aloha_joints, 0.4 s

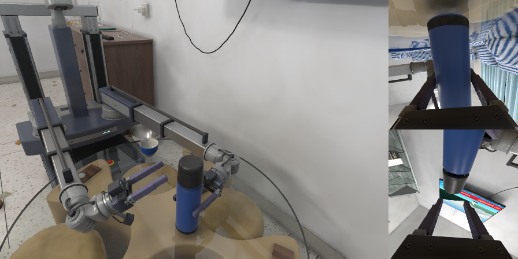R joints 3 168 168 -60 74 77, 860 -12 696, 31 82 48, -92 39 -7, 52. L joints 8 198 221 -96 90 90, 895 54 557, 14 -98 -11, 99 14 0, 72. Torso joints 93. Camera 1248 -248 1097, -65 57 -51, 63 77 6
[0.145, 0.198, 0.221, -1.677, 1.573, 1.571, 0.90, 0.051, 0.168, 0.168, -1.052, 1.300, 1.343, 0.65, 0.093]

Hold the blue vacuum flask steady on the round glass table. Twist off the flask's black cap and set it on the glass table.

[0.145, 0.198, 0.221, -1.674, 1.573, 1.570, 0.80, 0.048, 0.171, 0.171, -1.103, 1.289, 1.433, 1.00, 0.093]
